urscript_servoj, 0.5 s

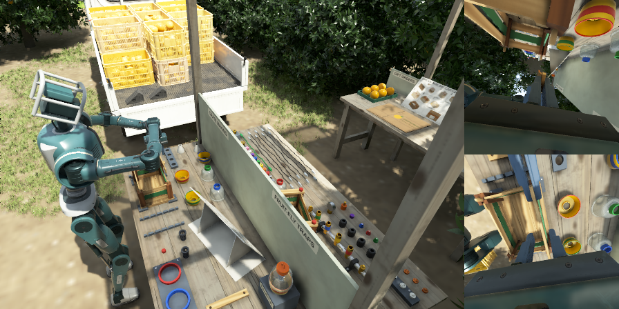R joints 88 12 -85 89 -93 94 -12, 444 14 250, 0 0 -100, 100 -1 0, 30. L joints 44 51 -56 97 -51 55 -77, 447 92 214, -1 -94 -34, 100 -2 0, 5. Torso joints 492. Base. Camera 243 -1412 1297, 34 72 -61, 90 -43 0
servoj([1.5293, 0.2061, -1.4854, 1.5571, -1.6167, 1.6466, -0.2145]) # right
rq_move(186) # right
servoj([0.7635, 0.8838, -0.9861, 1.6900, -0.8979, 0.9540, -1.3478]) # left
rq_move(243) # left
set_torso([0.492])
set_base([0.000, 0.000, 0.0000])

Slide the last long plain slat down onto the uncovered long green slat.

servoj([1.4814, 0.2116, -1.5184, 1.5572, -1.6622, 1.5941, -0.2201]) # right
rq_move(255) # left
